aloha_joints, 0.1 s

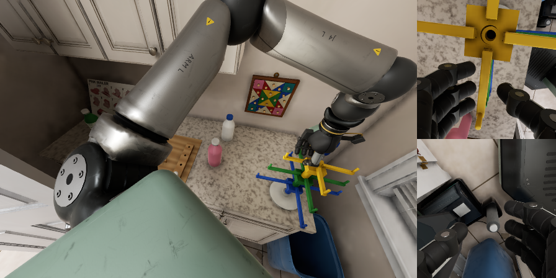R joints 12 29 -123 49 4 -17 27, 60 -327 558, -1 0 -100, 0 100 0, 40, tips 0 -30 145, 23 28 146, 0 28 146, -23 28 146. L joints 123 7 -118 92 -64 26 -156, 555 8 1252, 11 -1 -99, -87 -49 -9, 22, tips 0 21 145, 23 -21 147, 0 -19 147, -23 -19 147. Torso joints 939. Base. Head 45 48. Camera 110 54 1664, 47 47 -74, 70 -71 0
[2.154, 0.127, -2.064, 1.610, -1.113, 0.455, -2.725, 0.18, 0.000, 0.021, 0.145, 0.023, -0.021, 0.147, 0.000, -0.019, 0.147, -0.023, -0.019, 0.147, 0.211, 0.512, -2.148, 0.850, 0.078, -0.303, 0.473, 0.32, 0.000, -0.030, 0.145, 0.023, 0.028, 0.146, 0.000, 0.028, 0.146, -0.023, 0.028, 0.146, 0.939, 0.000, 0.000, 0.000, 0.780, 0.838]

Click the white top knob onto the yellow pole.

[2.169, 0.125, -2.058, 1.604, -1.125, 0.473, -2.731, 0.17, 0.000, 0.020, 0.145, 0.023, -0.020, 0.147, 0.000, -0.019, 0.147, -0.023, -0.020, 0.147, 0.212, 0.512, -2.148, 0.850, 0.077, -0.303, 0.473, 0.32, 0.000, -0.030, 0.145, 0.023, 0.028, 0.146, 0.000, 0.028, 0.146, -0.023, 0.028, 0.146, 0.939, 0.000, 0.000, 0.000, 0.778, 0.838]
